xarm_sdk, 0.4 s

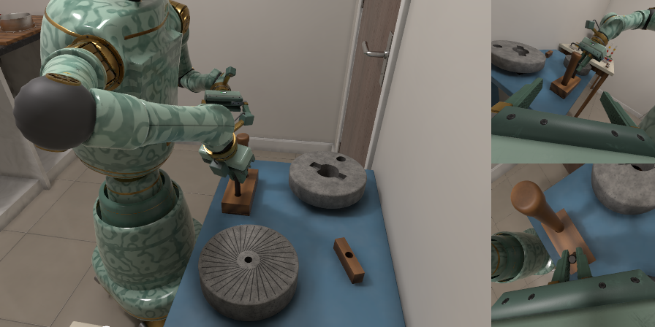R 412 -189 92, 13 42 -90, 95 -31 0, 13. L 339 25 129, 41 -90 -15, -89 -43 17, 110. Camera 575 -841 599, -17 80 -57, 98 20 -2
right.set_servo_cartesian([412.2, -189.1, 91.7, -179.9, -26.2, 72.1])
right.set_gripper_position(101)
left.set_servo_cartesian([338.5, 25.4, 128.9, 131.9, -77.0, -16.8])
left.set_gripper_position(850)

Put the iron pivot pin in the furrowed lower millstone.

right.set_servo_cartesian([412.0, -190.3, 120.8, -180.3, -26.4, 71.7])
right.set_gripper_position(0)
left.set_servo_cartesian([338.2, 25.4, 129.0, 131.9, -77.0, -16.8])
